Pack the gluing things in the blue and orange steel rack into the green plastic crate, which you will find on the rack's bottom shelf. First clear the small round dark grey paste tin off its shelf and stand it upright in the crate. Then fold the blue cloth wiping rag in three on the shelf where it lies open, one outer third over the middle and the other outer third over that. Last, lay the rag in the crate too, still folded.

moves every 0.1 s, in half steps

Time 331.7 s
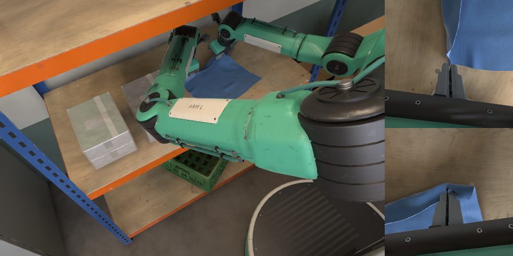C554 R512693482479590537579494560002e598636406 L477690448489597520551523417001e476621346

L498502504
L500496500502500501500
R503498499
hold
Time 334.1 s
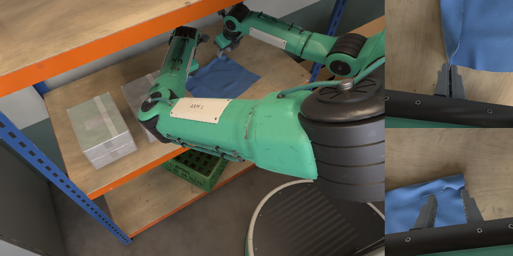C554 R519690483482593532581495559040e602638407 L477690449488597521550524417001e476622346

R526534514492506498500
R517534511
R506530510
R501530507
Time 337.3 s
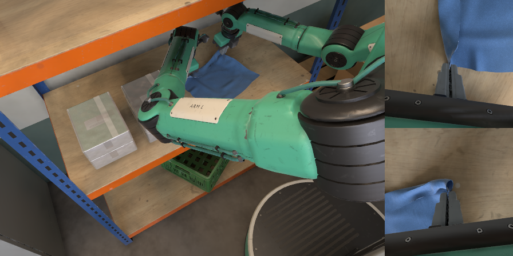C554 R518691486483594529580495560002e599633410 L476691449488597521550524417001e476622346

R511524508
R514532512
R512528511501500503524
R509516505
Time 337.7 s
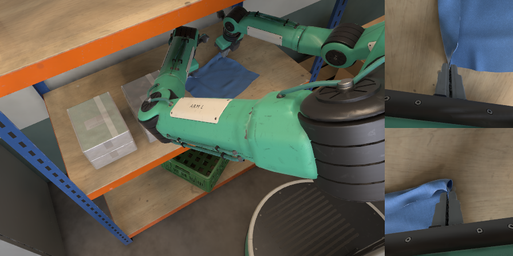C554 R519697488483594530580496560008e599633411 L476691449488597521550524417001e476622346

R505504498500500500500
hold
R502494496500500500506
R507476492
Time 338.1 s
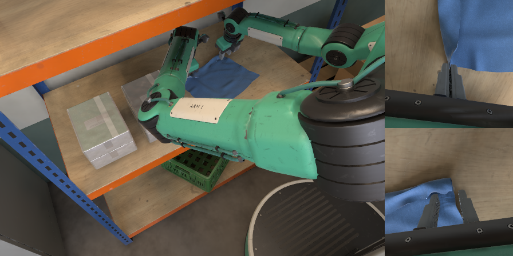C554 R520697488483594529580496560032e599633410 L477691449488597521550524417001e476622346

R508456486
R507446483
R505450482e511508501
R504470489
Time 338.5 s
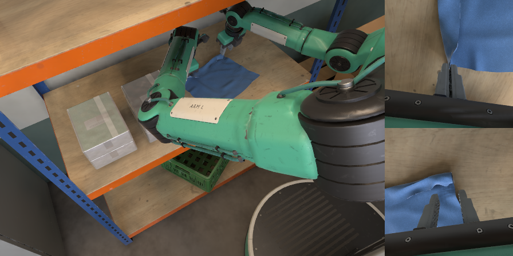C554 R521689485483594529580496560032e603637409 L477690449488597521550524417001e476622346

R502488496500500500503
R501498498
hold
hold
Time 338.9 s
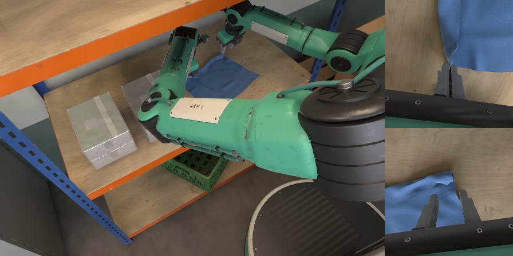C554 R521687484483594529580496560035e603637409 L476691449488597521550524417001e476622346

hold
R487512491501492498496
R473528483503484495495
R470534484503486495500
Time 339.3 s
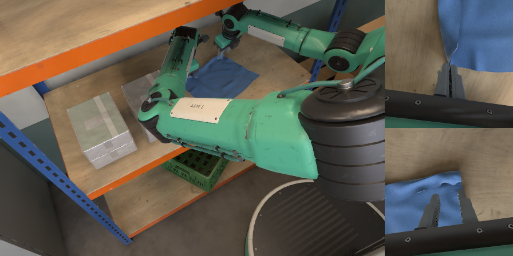C554 R517691482483594529575493566030e601636409 L477691449488597521550524417001e476622346

R480532491502492496500
R489534499
R494530503502498501500
R498518504
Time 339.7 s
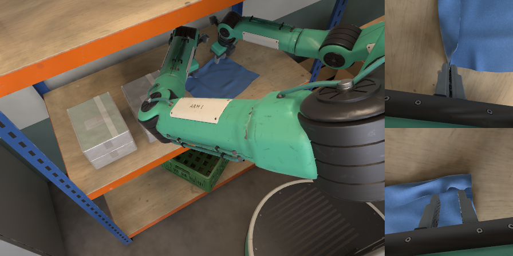C554 R514697482484594530573492567030e596632409 L477691449488597521550524417001e476622346

hold
R501498498499500502500
hold
hold
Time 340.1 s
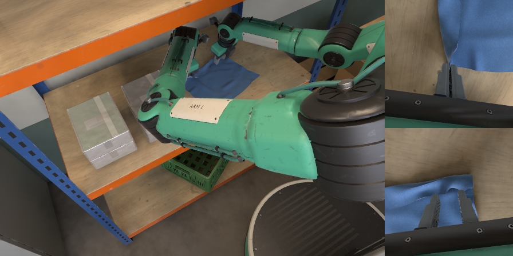C554 R514698483483594529573492567030e596632409 L476691449488597521550524417001e476622346

R497502505
R493508510
R494506506
hold
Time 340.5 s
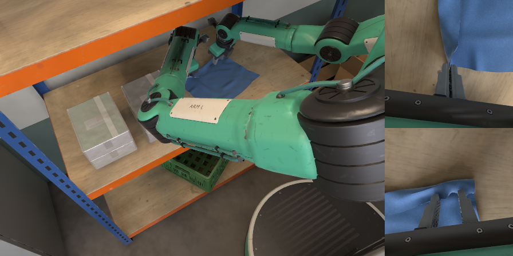C554 R512700484483594529573492567030e593627410 L476691449488597521550524417001e476622346

hold
hold
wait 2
R504498497500500500490
R504496497500500500490
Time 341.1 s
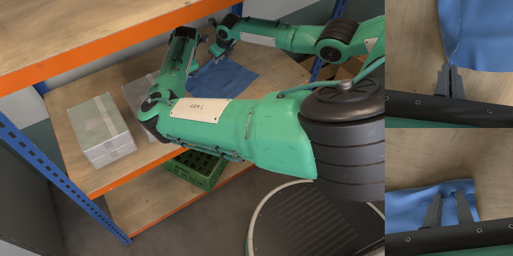C554 R512700484483594529573492567020e593628410 L476691449488597521550524417001e476622346

R504496497500500500490
R503496499500500500490
hold
R504496497500500500504
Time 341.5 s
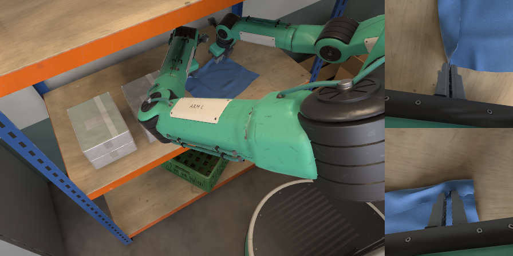C554 R512700484483594529573492567010e593627410 L476691449488597521550524417001e476622346

R504498497
hold
hold
hold
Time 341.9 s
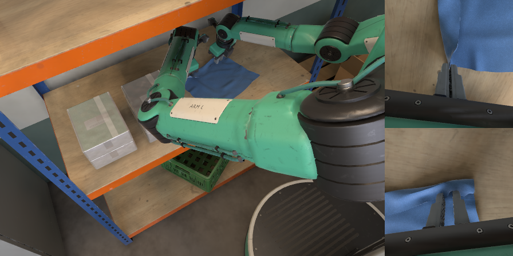C554 R513700484483594529573492567014e593627410 L476691449488597521550524417001e476622346

R504496497500500500493
R504496497500500500493
R504496497500500500495
hold
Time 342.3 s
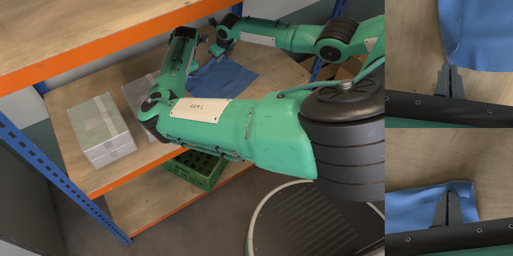C554 R513700484483594529573492567001e593627410 L476691449488597521550524417001e476622346

hold
R503498499
hold
hold
R504490497
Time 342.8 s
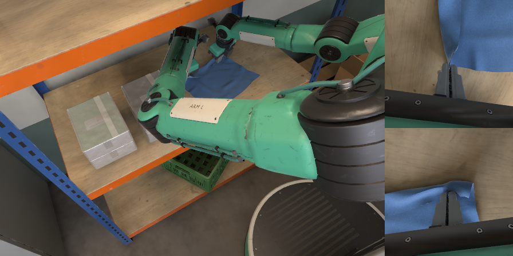C554 R512700484483594529573492567001e592627410 L476691449488597521550524417001e476622346

R504476497
R504466497
R501464498
R501464498
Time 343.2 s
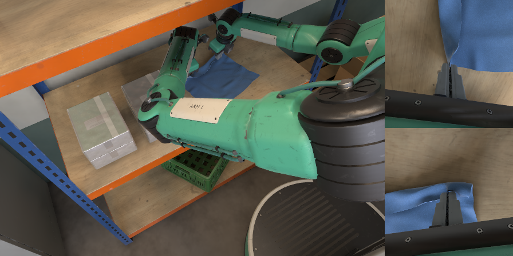C554 R513695484483594529573492567001e594629410 L477691449488597521550524417001e476622346

R501466498
R501474498
hold
hold
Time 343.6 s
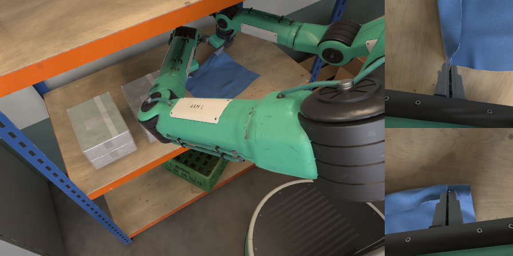C554 R512690484483594529573492568001e595629410 L476691449488597521550524417001e476622346

hold
hold
hold
L521504507500498496500
L538510514499498493500
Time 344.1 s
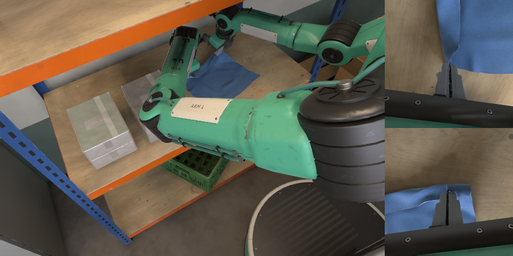C554 R512690484483594529573492568001e595629410 L478691449489597521551524417001e477622346

L545520513499498493500
L542528511500496491500
L530530507
L519528503
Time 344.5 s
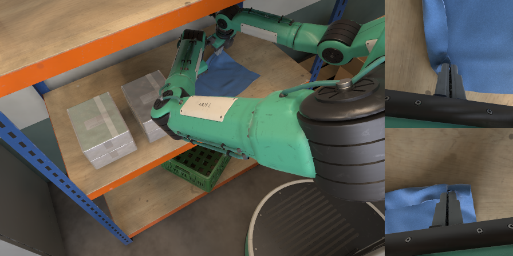C554 R512690484483594529573492568001e595629410 L486698452494598521554520418001e482625350

L510526499
L508526498
L505516496
hold
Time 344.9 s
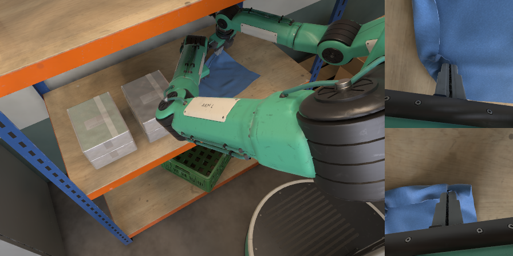C554 R512690484483594529573492568001e595629410 L487702452494598521554521418001e484627350

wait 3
L501500498
L502502501
L502504501
hold
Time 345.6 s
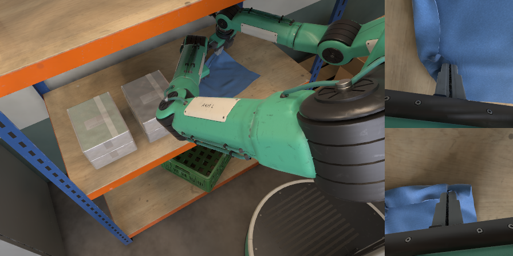C554 R512690484483594529573492568001e595629410 L487702452494598521554521419001e485627350

L501504498
hold
L501506498
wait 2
R503496499
R506494501501500503500
R511494504
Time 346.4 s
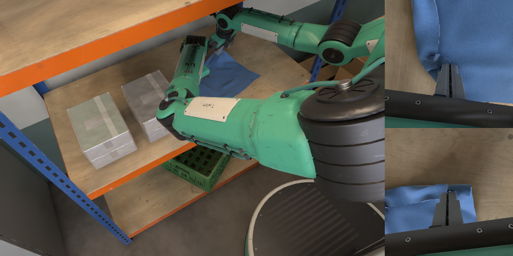C554 R512689484483594529573492568001e596630410 L487702452494598521554521418001e485627350

R513494505
R511492504
R510492503501500503500
R510492503
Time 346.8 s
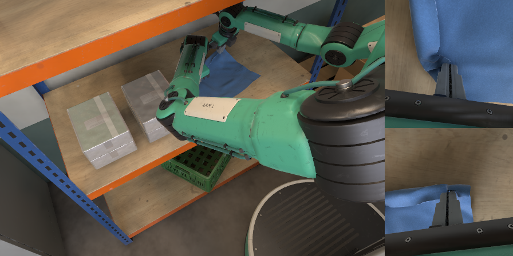C554 R515688485482594530573493568001e598632410 L487702452494598521554521418001e485627350

R511492504
R511492504
R511494504501500503500
R510494503
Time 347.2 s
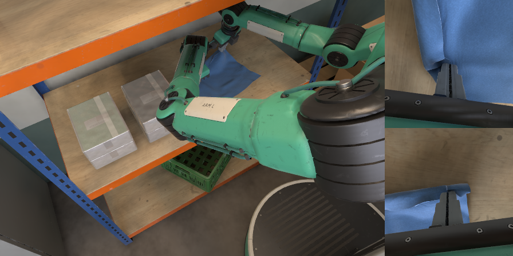C554 R517687486481593530573493568001e600634411 L487702452494598521554521418001e485627350

R510494503
R509492505
R511492506
R511492504501500503500
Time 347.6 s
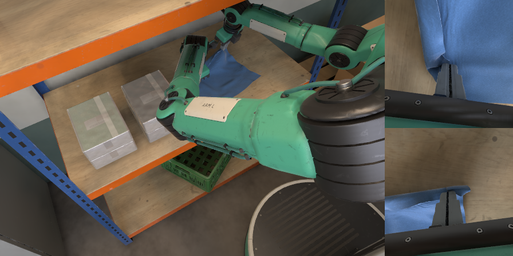C554 R519686487480593530573494568001e602635411 L487702452494598521554521418001e485627350

R510492503
R510494503
R510494503
R508496502
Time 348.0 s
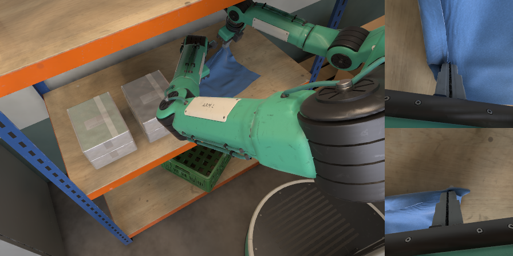C554 R520685488479593531573494568001e604636411 L487702452494598521554521418001e485627350

hold
hold
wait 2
R502496501501500503509
hold
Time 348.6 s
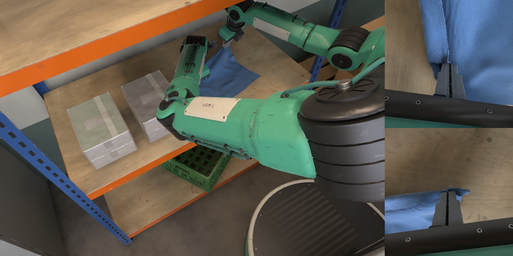C554 R521684488478593531573495568001e604636411 L487702452494598521554521418001e485627350

R503498499500500500500
R501498498501500498509
R504498502
R506496506500500500500
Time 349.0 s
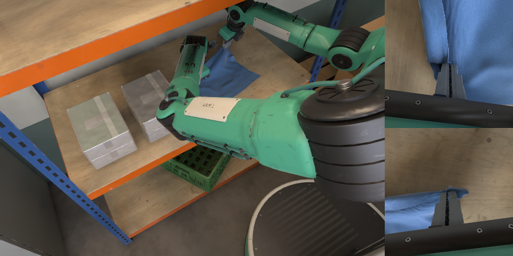C554 R521684488479593531573494568003e604636411 L487702452494598521554521418001e485627350

R508496507
R508494507
R508494507500500500509
R508494507
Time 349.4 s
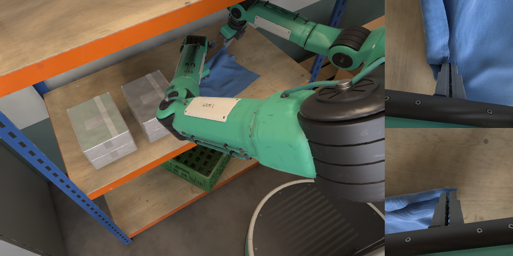C554 R522684490478593531573495568002e605636412 L487702452494598521554521418001e485627350

R505498503500500500497
hold
R501498498
hold
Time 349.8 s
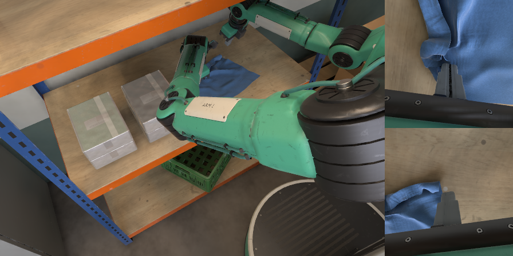C554 R523683490478593531573495568000e605636412 L487702452494598521554521418001e485627350

hold
hold
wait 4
L493486496
L485468494499500502500
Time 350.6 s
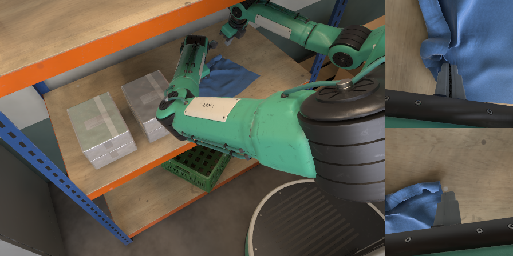C554 R523684490478593530573495568000e605636412 L487702452494598521554521418001e484627350

L476454498500498504500
L470452497502496505500
L462454498503496506500
L456460497506496506500
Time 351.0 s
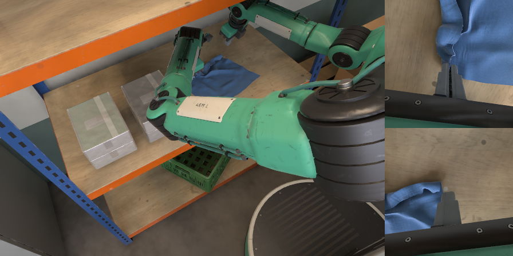C554 R523683490478593530573495568000e605636412 L480692452490597521555523420001e479623348

L458464498506496506500
L463470496504496505500
L483480498
hold
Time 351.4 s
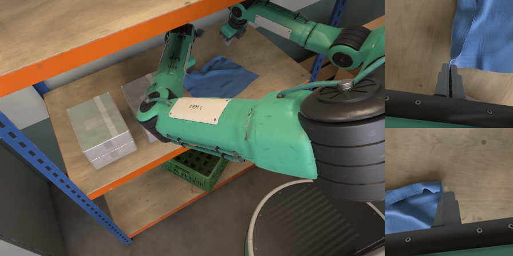C554 R523683490478593530573495568000e605636412 L473687451487596524556527422001e475621346

L501498498
hold
hold
hold
R494510494501502498516
